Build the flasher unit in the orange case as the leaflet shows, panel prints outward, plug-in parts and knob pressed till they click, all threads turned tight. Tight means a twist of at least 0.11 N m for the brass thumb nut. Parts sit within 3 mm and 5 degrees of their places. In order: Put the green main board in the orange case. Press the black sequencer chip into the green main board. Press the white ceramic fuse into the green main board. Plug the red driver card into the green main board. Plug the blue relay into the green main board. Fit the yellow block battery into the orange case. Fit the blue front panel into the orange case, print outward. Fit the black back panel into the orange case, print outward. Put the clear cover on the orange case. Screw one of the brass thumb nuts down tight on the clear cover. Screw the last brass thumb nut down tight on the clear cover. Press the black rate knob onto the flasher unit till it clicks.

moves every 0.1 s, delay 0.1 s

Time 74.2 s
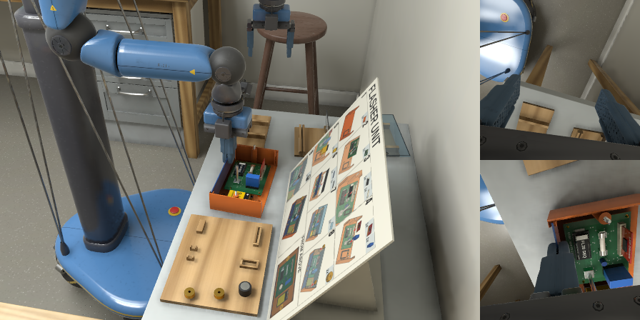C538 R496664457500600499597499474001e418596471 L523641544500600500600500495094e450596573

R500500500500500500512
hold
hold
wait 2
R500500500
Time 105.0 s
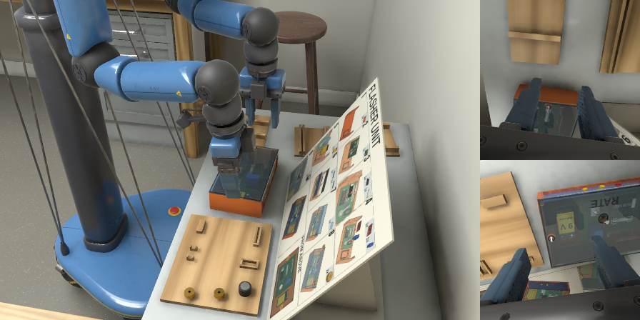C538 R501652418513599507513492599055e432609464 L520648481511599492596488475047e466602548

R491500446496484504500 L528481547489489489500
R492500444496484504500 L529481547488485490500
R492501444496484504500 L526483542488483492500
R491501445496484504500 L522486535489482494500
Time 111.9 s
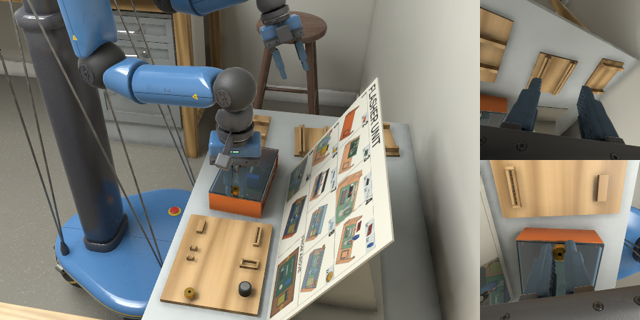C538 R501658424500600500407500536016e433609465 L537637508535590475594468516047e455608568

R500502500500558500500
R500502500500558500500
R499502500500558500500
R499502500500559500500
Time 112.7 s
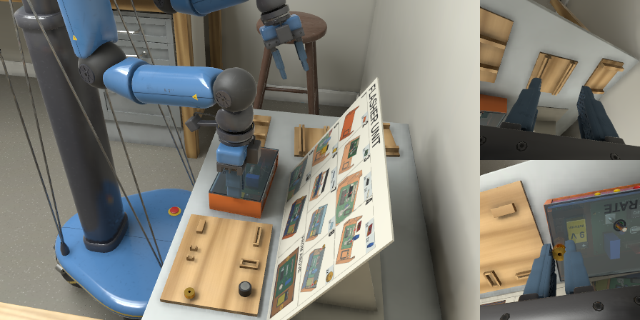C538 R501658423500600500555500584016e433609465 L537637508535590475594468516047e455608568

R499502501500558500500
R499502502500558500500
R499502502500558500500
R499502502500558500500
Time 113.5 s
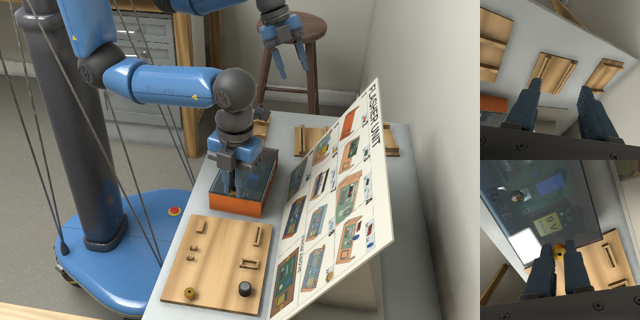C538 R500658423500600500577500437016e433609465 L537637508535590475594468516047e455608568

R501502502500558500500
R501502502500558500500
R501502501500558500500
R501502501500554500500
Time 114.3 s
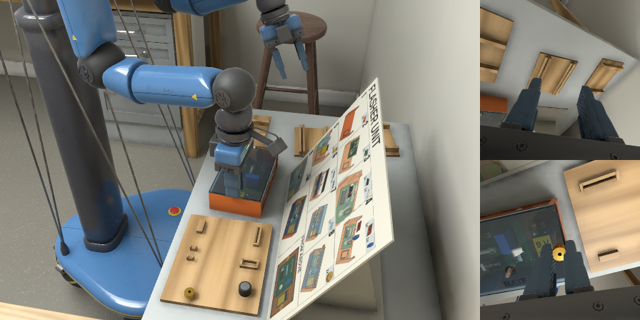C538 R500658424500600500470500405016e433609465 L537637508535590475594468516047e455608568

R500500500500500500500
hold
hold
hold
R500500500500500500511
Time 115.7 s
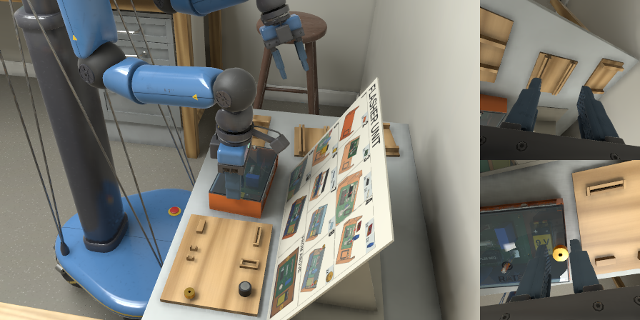C538 R501658424500600500511500401027e433609465 L537637508535590475594468516047e455608568

R500500500500446500500
R500500500501445500500
R500500500501445500500
R500499500500445500500
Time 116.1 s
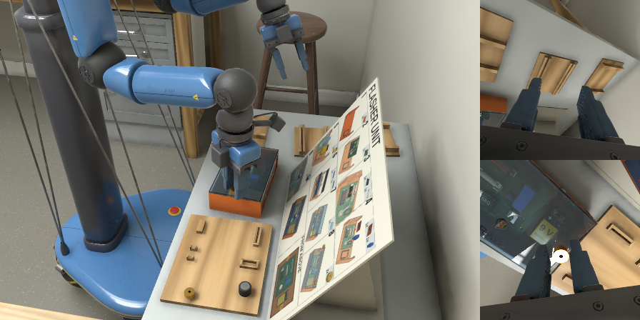C538 R501658424500600500581500442027e433609465 L537637508535590475594468516047e455608568

R500499500500444500500
R500500500500445500500
R500500500500445500500
R499500500500444500500
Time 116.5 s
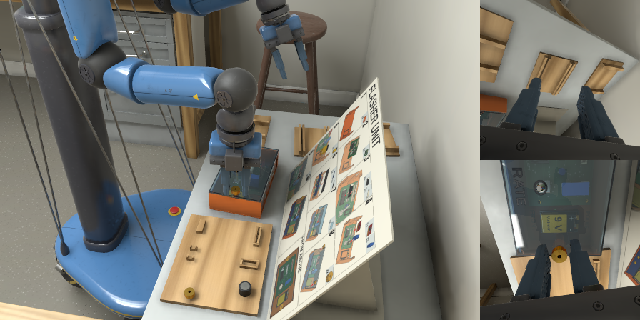C538 R501658424500600500597500523027e433609465 L537637508535590475594468516047e455608568

R499500500500445500500
R500500500500445500500
R500500500500445500500
R500500500500445500500
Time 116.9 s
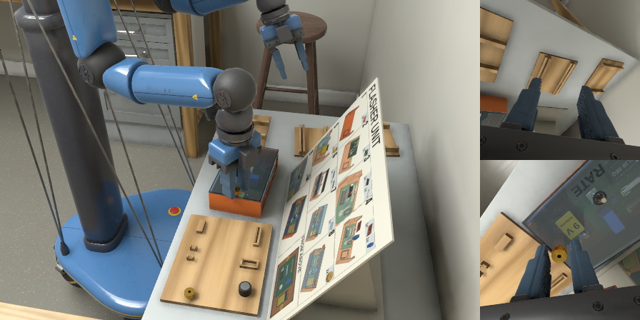C538 R501658424500600500557500582027e433609465 L537637508535590475594468516047e455608568

R500499500500445500500
R500499500500445500500
R500500500500445500500
R500500500500445500500
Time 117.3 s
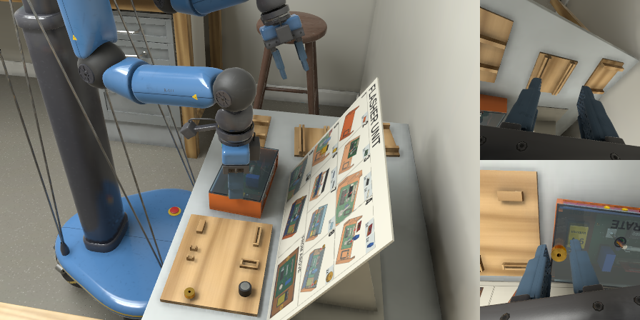C538 R501658424500600500466500594027e433609465 L537637508535590475594468516047e455608568

R500500500500445500500
R500500500500444500500
R500500500500444500500
R500499500500445500500
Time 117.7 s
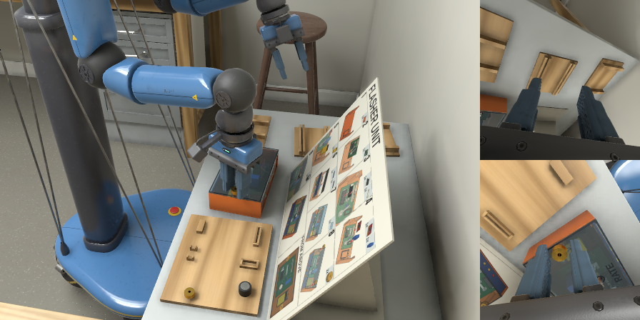C538 R501658424500600500407500536027e433609465 L537637508535590475594468516047e455608568

R500499500500445500500
R500500500500445500500
R500500500500447500483
R500500500500464500500
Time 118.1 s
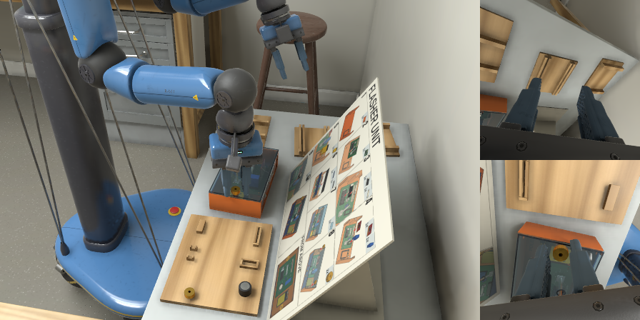C538 R501658424500600500409500459027e433609465 L537637508535590475594468516047e455608568

R500500500500486500500
hold
R500499501
hold
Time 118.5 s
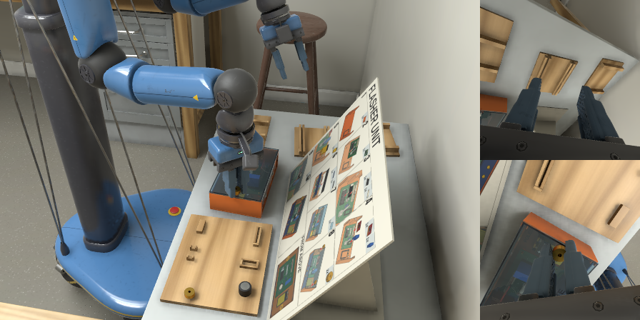C538 R501659424500600500411500454016e433609465 L537637508535590475594468516047e455608568

R500499501500501500493
R500500501500519500500
R500500501500541500500
R500500500500553500500
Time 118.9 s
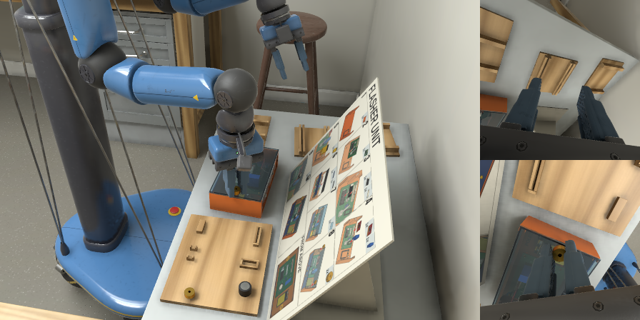C538 R501659424500600500400500493016e433609465 L537637508535590475594468516047e455608568

R500500500500556500500
R499500501499556500500
R499500501499555500500
R500500501500555500500
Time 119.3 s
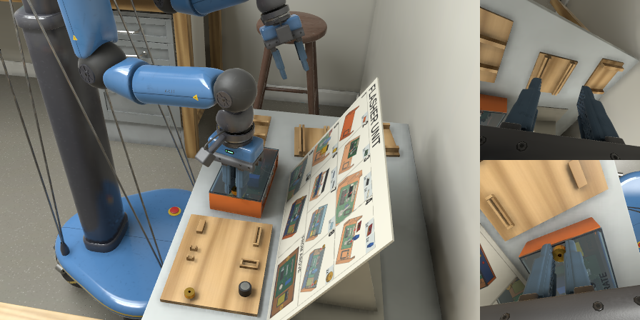C538 R501659424500600500422500562016e433609465 L537637508535590475594468516047e455608568

R500500501500555500500
R500500501500555500500
R500500501500555500500
R499500501500555500500
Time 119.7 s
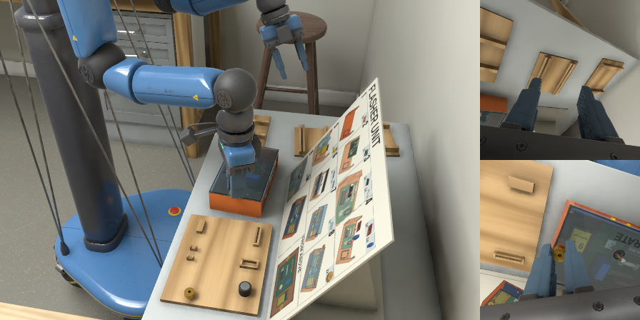C538 R501659424500600500505500600016e433609465 L537637508535590475594468516047e455608568

R499500501500556500500
R500500501500556500500
R500500501500555500500
R500500501500555500500
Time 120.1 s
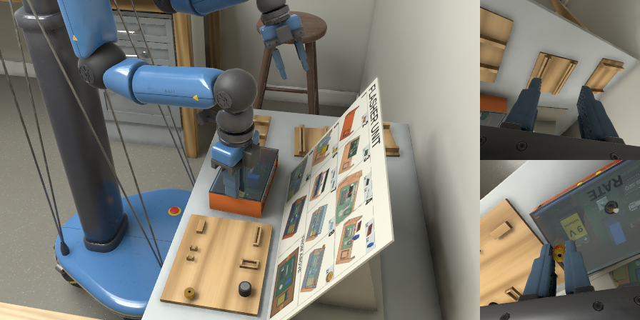C538 R501659423500600500572500570016e433609465 L537637508535590475594468516047e455608568

R500500501500555500500
R500500501500555500500
R500500501500555500500
R500500501500555500500
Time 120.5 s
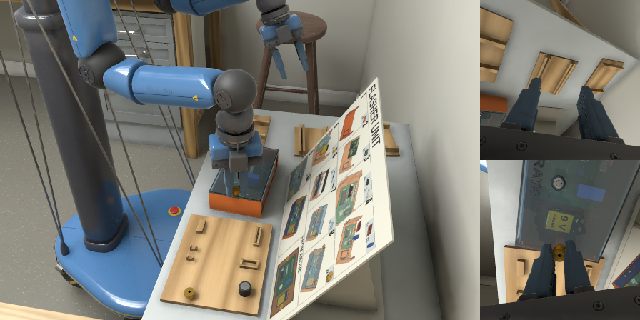C538 R501659423500600500599500483016e433609465 L537637508535590475594468516047e455608568

R500500501500555500500
R500500501500556500500
R500500501500556500500
R500500501500555500500
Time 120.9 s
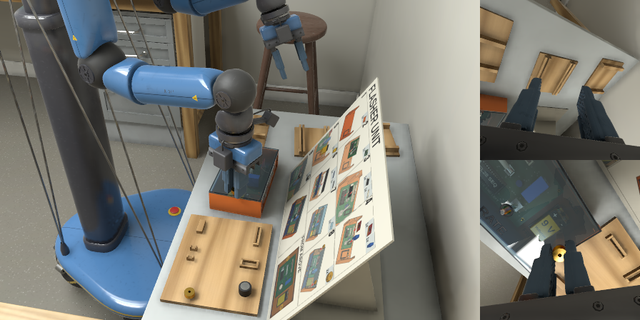C538 R500659423500600500561500420016e433609465 L537637508535590475594468516047e455608568

R501500501500555500500
R501500501500555500500
R501500501500553500500
R501500501500536500500
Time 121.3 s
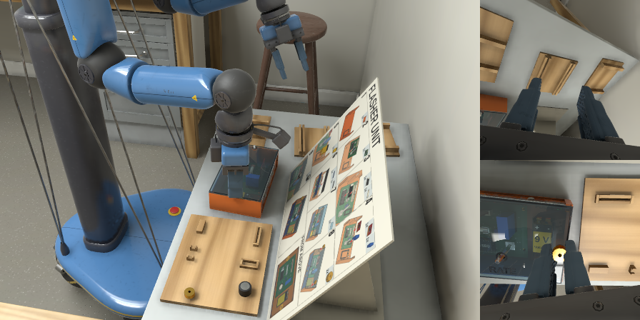C538 R500659424500600500482500402016e433609465 L537637508535590475594468516047e455608568

R501500501500515501500
hold
hold
R500500500500500500500
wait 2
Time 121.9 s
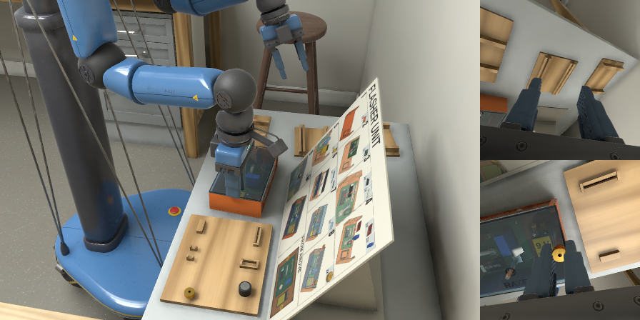C538 R500659424499600500469500405016e433609465 L537637508535590475594468516047e455608568

hold
R500500500500500500511
hold
hold
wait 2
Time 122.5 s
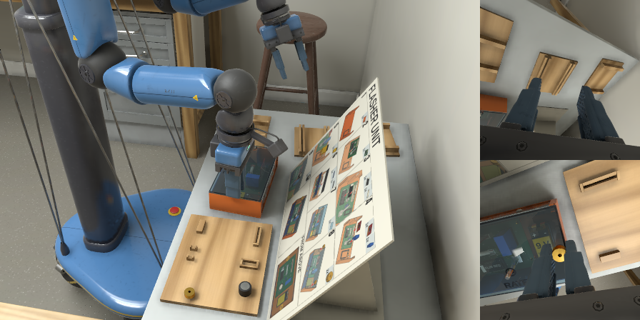C538 R500659424499600500469500405027e433609465 L537637508535590475594468516047e455608568

hold
hold
R500499501500485500500
R501499501500463500500
R501499500500450500500
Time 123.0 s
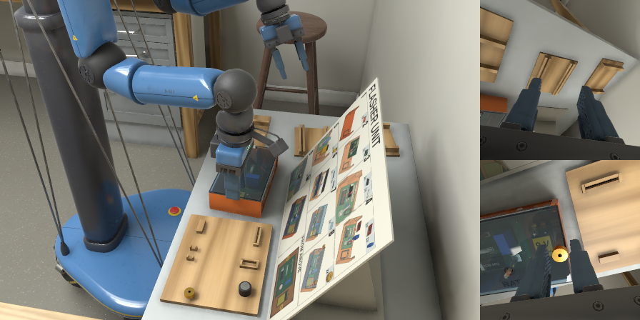C538 R501659424499600500495500400027e433609465 L537637508535590475594468516047e455608568

R500499500500446500500
R499499500500445500500
R499500500501445500500
R500500500501445500500
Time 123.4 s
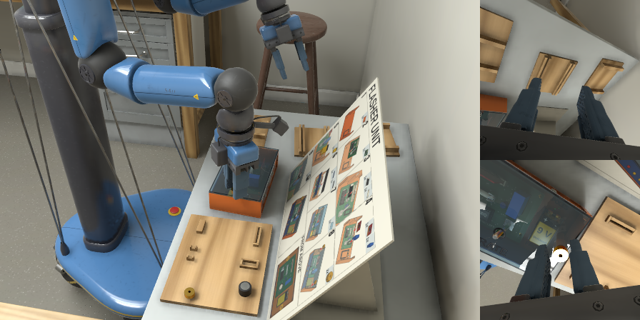C538 R501658424500600500571500429027e433609465 L537637508535590475594468516047e455608568

R500500500500445500500
R500500500500445500500
R500500500500445500500
R500499500500445500500
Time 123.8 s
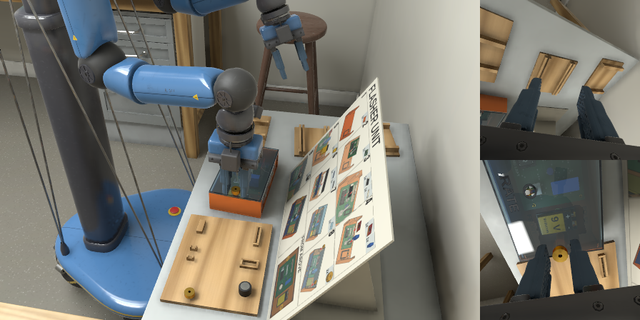C538 R501658424500600500600500506027e433609465 L537637508535590475594468516047e455608568

R500499500501445500500
R500500500501445500500
R500500500500445500500
R500500500500444500500
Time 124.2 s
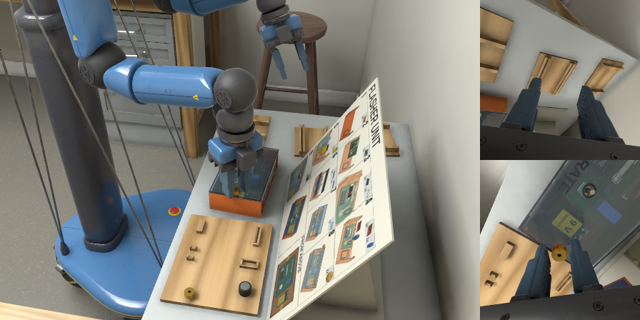C538 R501658424500600500562500579027e433609465 L537637508535590475594468516047e455608568

R500500500500445500500
R500500500500445500500
R499500501500445500500
R500499500500445500500
